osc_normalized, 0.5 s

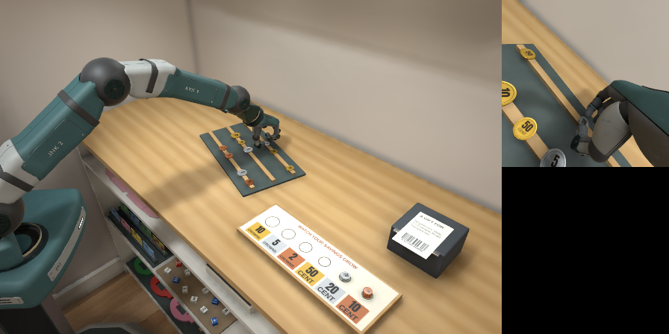R 619 461 12, 0 0 -100, 79 62 0, 7, tips 18 31 106, 18 62 108, 6 43 72. Camera 605 -563 694, -3 80 -60, 100 0 -6

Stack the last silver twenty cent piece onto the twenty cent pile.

[0.027, -0.102, 0.139, -0.003, -0.003, -0.030, 1.00, 0.004, 0.014, -0.003, 0.002, -0.019, -0.004, 0.000, 0.001, -0.029]
